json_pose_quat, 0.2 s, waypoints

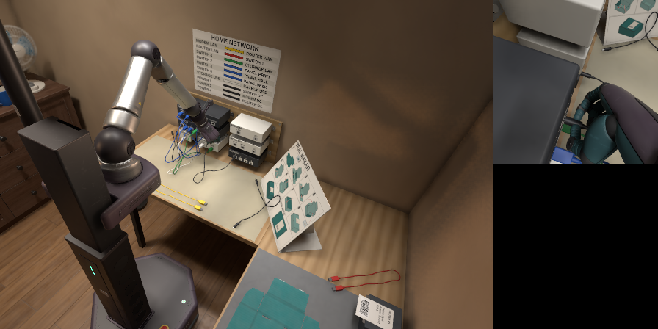R 629 -5 128, 39 29 -87, -4 -94 -33, 0, tips 16 36 106, 18 56 109, 7 45 63, -10 43 56, -22 42 51. Base. Camera -411 -650 997, 71 29 -64, 45 -89 9
{"arm": {"position": [0.629, -0.005, 0.128], "rotation": [0.160, -0.966, 0.055, -0.194], "gripper": 0.000, "thumb": [0.016, 0.036, 0.106], "index": [0.018, 0.056, 0.109], "middle": [0.007, 0.045, 0.063], "ring": [-0.010, 0.043, 0.056], "little": [-0.022, 0.042, 0.051]}, "base": [0.000, 0.000, 0.000]}

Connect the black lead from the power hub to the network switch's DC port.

{"arm": {"position": [0.639, -0.004, 0.129], "rotation": [0.157, -0.966, 0.068, -0.192], "thumb": [0.021, 0.056, 0.094], "index": [0.023, 0.036, 0.093], "ring": [-0.011, 0.043, 0.056], "little": [-0.022, 0.041, 0.051]}}
